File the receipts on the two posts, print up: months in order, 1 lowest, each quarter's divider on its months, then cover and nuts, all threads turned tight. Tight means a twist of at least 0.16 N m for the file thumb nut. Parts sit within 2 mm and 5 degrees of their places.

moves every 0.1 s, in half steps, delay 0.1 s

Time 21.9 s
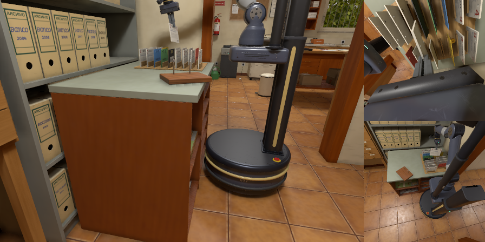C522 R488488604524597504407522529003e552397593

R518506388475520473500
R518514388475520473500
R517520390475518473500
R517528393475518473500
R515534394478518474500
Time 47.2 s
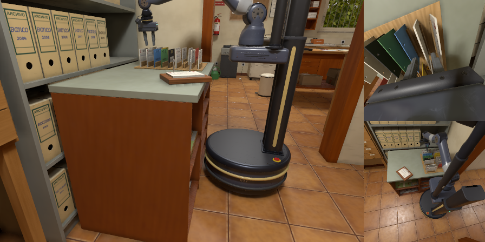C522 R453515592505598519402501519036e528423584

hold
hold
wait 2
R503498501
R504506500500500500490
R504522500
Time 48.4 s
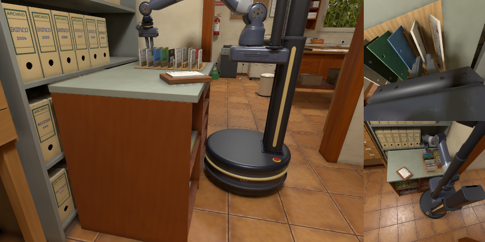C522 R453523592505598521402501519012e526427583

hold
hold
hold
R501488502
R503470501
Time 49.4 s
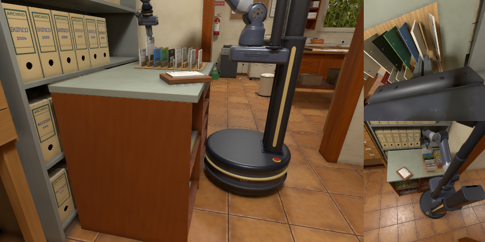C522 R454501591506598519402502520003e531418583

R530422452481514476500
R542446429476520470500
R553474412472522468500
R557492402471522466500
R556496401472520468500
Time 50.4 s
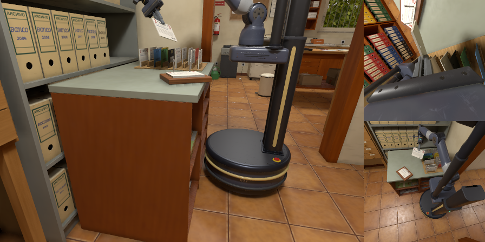C522 R480487543555575464434566536003e529422576

R551514401472522468500
R550532406473522469500
R547550413476520470500
R543562419477518472500
R538570422478518474500
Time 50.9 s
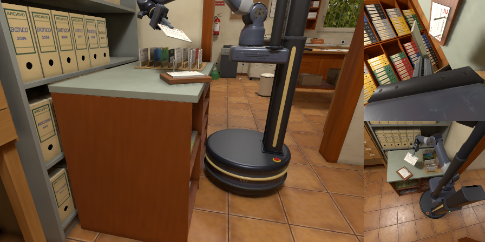C522 R493497518564546439462589527003e527427570

R537570425479518475500
R538570427479518475500
R536570431478518474500
R530570436478520474500
R525560451480518477500
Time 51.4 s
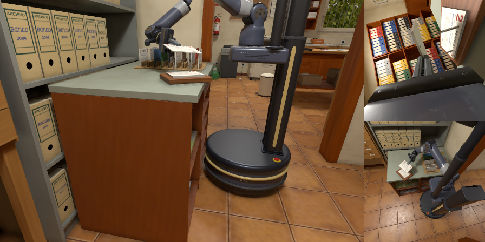C522 R501514500561519423486598514003e523440563

R517544469485512483500
R511528482491508489500
R505514493
hold
hold
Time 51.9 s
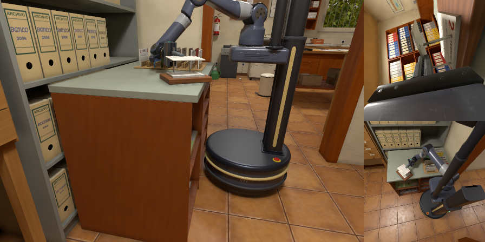C522 R504523494556505417498600505003e521452559

hold
R504500502
R504502500
R504504500
R504508500
R503508501
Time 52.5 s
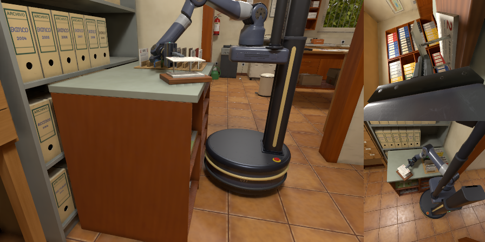C522 R505524494556505417498600505003e521453559

R503508501
R501506502
hold
hold
hold
R503508501503500501500
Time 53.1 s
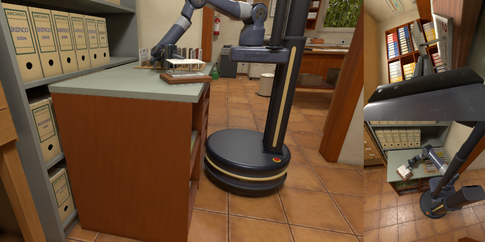C522 R505526494556505417498600505003e520455559

R504520502505500501500
R501528502506500503500
R501534502509500504500
R501546502512500505500
R501554502515500505510
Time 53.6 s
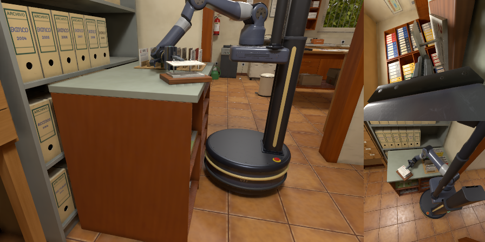C522 R505531494556509418498600509003e520457558

R501516502505498504506
hold
R504498502501500502500
hold
R498496508
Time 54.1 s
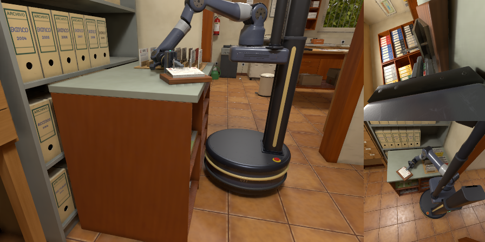C522 R505535494556513418495599513008e520459558

R492496514
R486494524
R486492531501500502500
R495490535508494509500
R506488538515488517527
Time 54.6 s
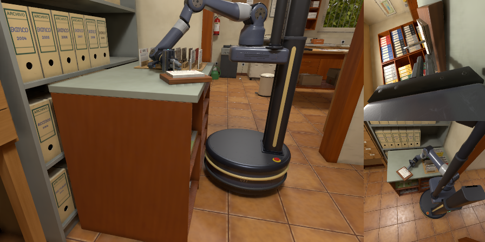C522 R502534500557517420492599515008e519457562

R517482553519484524500
R522476570522480526500
R524468585523478528500
R526464593523480528500
R528462597525480527500
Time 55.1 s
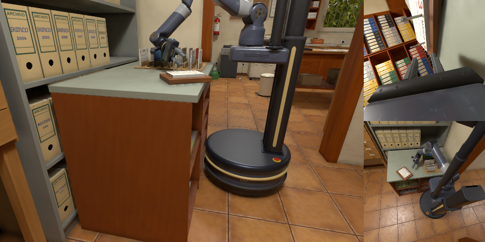C522 R507527520561546436464589530035e524434569

R527462598524480525500
R525462599522480526500
R525462599522478526500
R525464599525478527500
R525466599525480527500
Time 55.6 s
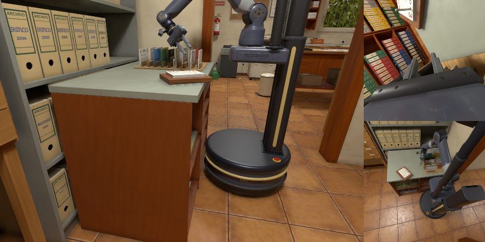C522 R512518544557570457440571537035e533416576

R524468602525480527500
R524476604525478527500
R523486607525478527500
R523494607526478529500
R523502607524478530500
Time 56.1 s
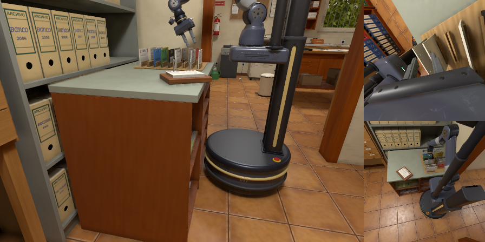C522 R517512572541590485418544537035e550398583

R524506609526478529500
R521508608526480529500
R521508608526480529500
R520506606525480527500
R521506604521482525500
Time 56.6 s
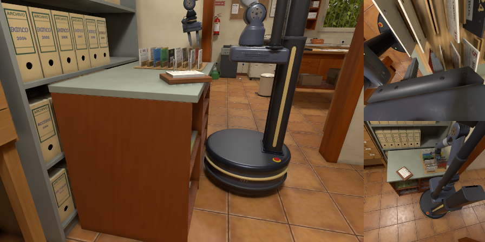C522 R523514602515598512404512525035e564389589

R522504598514490515500
R523504588506496506500
R518504566504498502500
R513502546
R509502523
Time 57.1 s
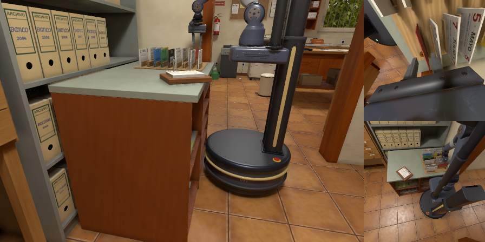C522 R528515626504598520402500518035e570387598

R502504508
R500502500
hold
hold
hold
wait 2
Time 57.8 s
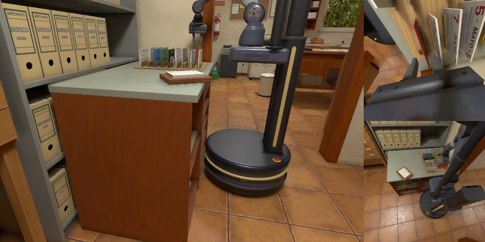C522 R528516626504598521402500519035e570388599

R502500499
hold
R500500500
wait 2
R502516499500500500490
R502530499500500500483
R500530500
R501524502500500500491
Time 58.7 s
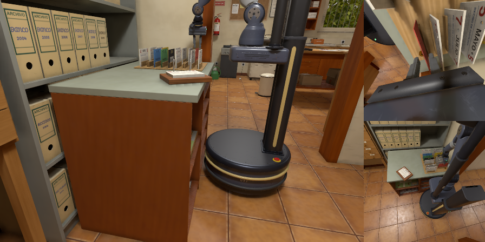C522 R528519626504598521402500519021e567389600

R501516502
R503508501500500500488
hold
hold
hold
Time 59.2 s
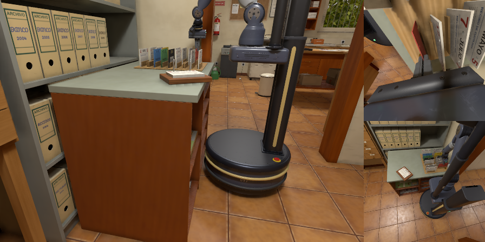C522 R528523626504598521402500519001e564391601

R500496500
R500482500
R500460500
R502432499
R501412497499502498500
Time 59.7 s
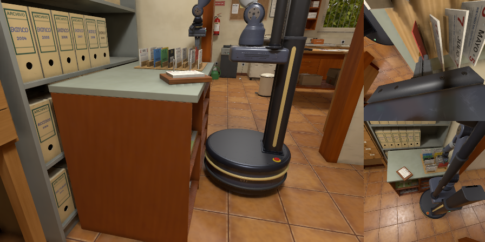C522 R528519626504598521402500519001e567389600

R500402484493506492500
R498406464487510486500
R493430432481514479500
R488460408477518472500
R484480393473518469500
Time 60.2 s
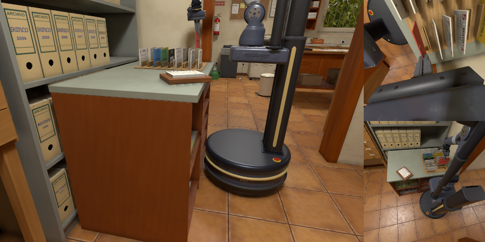C522 R527496618515598512404511525001e581383593

R483494387474518471500
R482500386476520470500
R481498384476520470500
R481498384475518473500
R482498386475518473500
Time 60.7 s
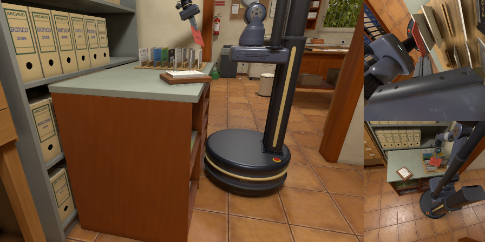C522 R522492584543589484418546535001e563390588

R481496384475520473500
R480496387475520473500
R480500387475518473500
R479504388477518472500
R479516392477518472500
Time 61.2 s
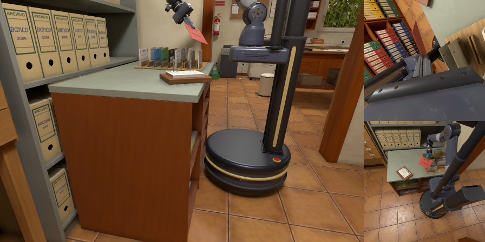C522 R518492556557571460437570535001e551398583

R480532394476520475500
R480544398479518475500
R481552404479516475500
R481556407480516477500
R481556407481518479500
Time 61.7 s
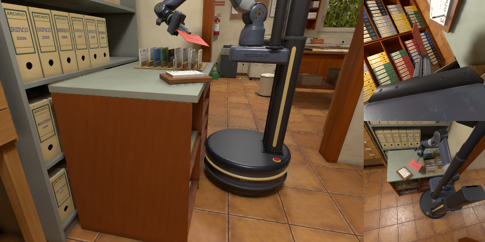C522 R512500527564546439462589527001e535415574

R481558407480518477500
R481558412480516477500
R482558418480518474500
R484556428480518474500
R488546447483516480500
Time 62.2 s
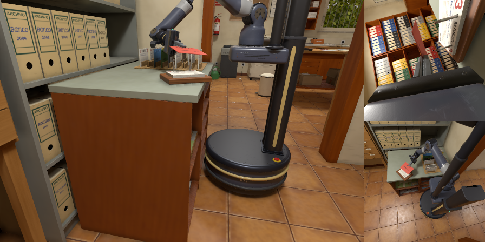C522 R507515502561519424486598513001e523439563

R493534467487512486500
R498520485493506492500
hold
R502502499500502500500
hold
